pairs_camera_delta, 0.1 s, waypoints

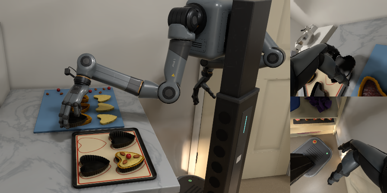R 340 18 1697, 34 94 -3, -77 30 56, 96, tips 17 -13 122, 29 106 123, 6 107 125, -18 107 121. L -282 86 1146, -4 92 38, 29 -35 89, 93, tips 17 9 123, 29 -101 124, 6 -100 125, -14 -42 56. Base. Camera 1432, 4 -92 -38

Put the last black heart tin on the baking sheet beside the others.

R: position x=+0 y=+1 z=+0 rotation rx=+0.5 ry=+0.0 rz=+0.7 | L: position x=+40 y=+22 z=-23 rotation rx=-0.4 ry=+3.9 rz=+0.9 grip=-15 thumb thumb_x=+0 thumb_y=-20 thumb_z=+4 index index_x=-1 index_y=+10 index_z=+2 middle middle_x=+0 middle_y=+9 middle_z=+0 ring ring_x=+0 ring_y=+1 ring_z=+0 | base forward=+1 left=+0 turn_left=+0.0
